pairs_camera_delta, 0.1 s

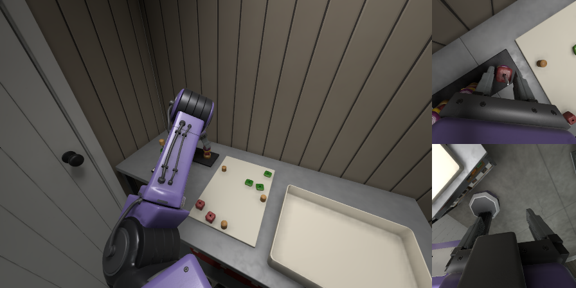R 497 349 -30, 0 81 59, 58 48 -66, 94. L -51 -4 863, 35 66 66, 38 54 -75, 43. Base. Head 55 36. Camera 620, 0 -81 -59

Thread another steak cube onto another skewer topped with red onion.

R: position x=+0 y=+0 z=+0 | L: position x=-24 y=-10 z=-29 rotation rx=+0.3 ry=+0.4 rz=+0.3 | head pan=-0.1 tilt=+0.0
